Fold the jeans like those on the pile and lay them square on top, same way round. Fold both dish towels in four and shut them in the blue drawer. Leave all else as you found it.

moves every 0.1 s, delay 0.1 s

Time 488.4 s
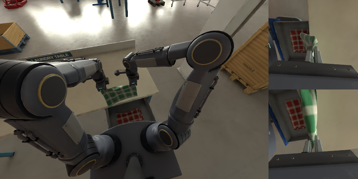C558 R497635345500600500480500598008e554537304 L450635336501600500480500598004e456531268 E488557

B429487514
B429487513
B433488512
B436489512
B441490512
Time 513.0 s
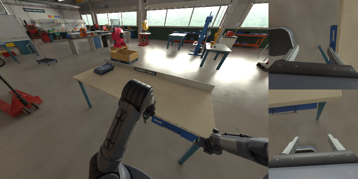C534 R627674306519595524579499439088e591553255 L545664364509599510573486567088e511550311 E538534

hold
hold
hold
hold
hold
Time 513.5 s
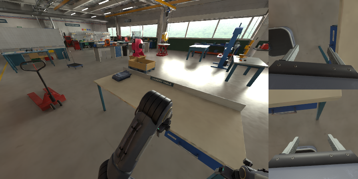C532 R633675294522595522573499432088e593554246 L556665360510599509579486560088e518551309 E543532

hold
hold
hold
hold
hold
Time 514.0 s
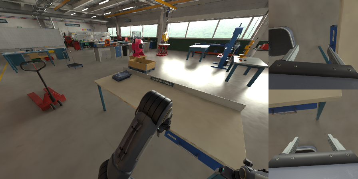C532 R633675294522595522573499432088e593554246 L556665360510599509579486560088e518551309 E543532

done
